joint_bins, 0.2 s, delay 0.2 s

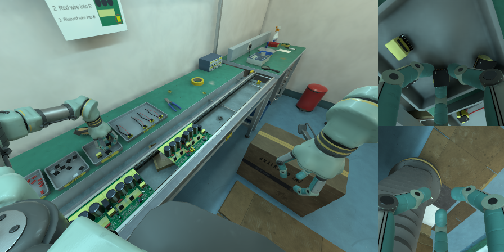R joints 109 43 -100 125 -110 101 -26, 423 -161 280, 0 0 -100, -25 -97 0, 32, tips 0 -24 146, 21 12 146, -21 12 147. L joints 79 82 -98 84 -114 82 47, 411 606 94, 0 0 -100, 37 93 0, 20, tips 0 19 146, 16 -10 146, -15 -9 145. Torso joints 357. Base. Head 22 42. Camera 135 46 671, 67 27 -69, 38 -93 0

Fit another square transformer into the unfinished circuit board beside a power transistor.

120 139 139 125 134 117 135 58 128 128 128 128 128 128 128 128 128 132 130 129 131 125 135 126 9 128 128 128 128 128 128 128 128 128 128 128 128 128 128 128
